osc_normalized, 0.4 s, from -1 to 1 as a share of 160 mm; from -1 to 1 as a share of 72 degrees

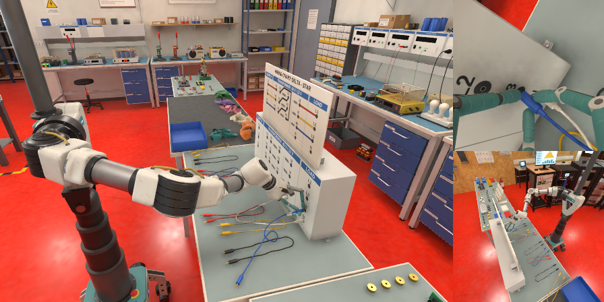R 826 -238 912, 67 -5 -74, -74 5 -67, 18, tips 0 -17 199, 12 7 198, -13 7 198. Base. Camera 327 -927 1619, 24 85 -48, 96 -28 -1

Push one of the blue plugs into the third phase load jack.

[-0.041, -0.001, -0.004, -0.023, -0.311, 0.009, 0.96, 0.000, -0.015, 0.017, 0.034, 0.018, 0.018, -0.028, 0.022, 0.018, 0.000, 0.000, 0.000]
